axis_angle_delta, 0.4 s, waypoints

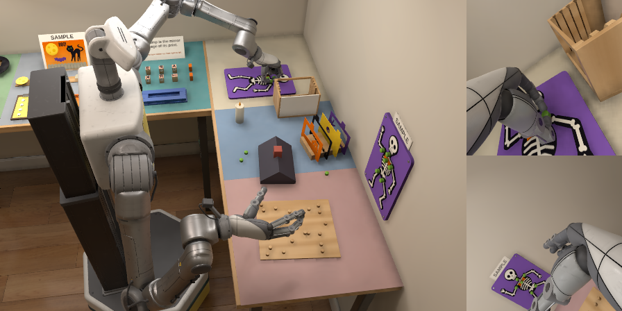R 434 -403 295, 84 54 3, 54 -84 0, 104, tips 9 -10 133, 25 112 135, 7 113 135, -11 113 131. L 677 387 26, 7 -1 -100, -100 2 -7, 1, tips 18 -38 123, 19 -64 124, 7 -47 72, -11 -45 64. Base. Camera 148 -1020 1233, 16 64 -75, 97 -25 0

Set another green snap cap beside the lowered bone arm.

right position: 0.0 -0.1 0.0; rotation: 0.42 -0.89 0.18 0.1
left position: 0.0 0.0 -0.5; gripper: 0.1; thumb: 0.1 -0.5 -0.1; index: 0.0 0.5 -0.3; middle: 0.0 0.0 0.0; ring: 0.0 0.0 0.0
base: 0.0 0.0 0.0
